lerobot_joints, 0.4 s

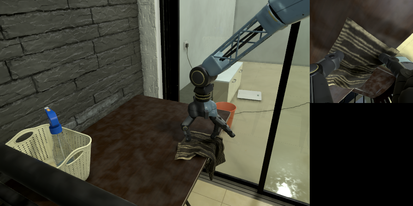R joints 16 70 2 64 -4 46 133, 877 -220 748, 0 -1 -100, -83 -56 1, 83, tips 0 -54 176, 30 124 157, 0 52 178, -30 125 157. Torso joints 546. Camera 632 565 1299, 46 -78 -43, -87 -49 -5
{"j1.pos": 15.9, "j2.pos": 70.1, "j3.pos": 2.1, "j4.pos": 64.1, "j5.pos": -3.8, "j6.pos": 45.5, "j7.pos": 133.5, "grip.pos": 54, "thumb_x.pos": 0.0, "thumb_y.pos": -54.0, "thumb_z.pos": 175.8, "index_x.pos": 30.3, "index_y.pos": 124.5, "index_z.pos": 156.8, "middle_x.pos": 0.0, "middle_y.pos": 52.2, "middle_z.pos": 177.9, "ring_x.pos": -30.3, "ring_y.pos": 124.6, "ring_z.pos": 156.8, "t1.pos": 545.8}

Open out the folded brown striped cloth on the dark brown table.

{"j1.pos": 16.2, "j2.pos": 70.7, "j3.pos": 2.5, "j4.pos": 63.5, "j5.pos": -3.5, "j6.pos": 45.3, "j7.pos": 133.1, "grip.pos": 58, "thumb_x.pos": 0.0, "thumb_y.pos": -54.2, "thumb_z.pos": 175.9, "index_x.pos": 30.3, "index_y.pos": 124.3, "index_z.pos": 156.8, "middle_x.pos": 0.0, "middle_y.pos": 57.6, "middle_z.pos": 178.9, "ring_x.pos": -30.3, "ring_y.pos": 124.9, "ring_z.pos": 156.5, "t1.pos": 545.4}
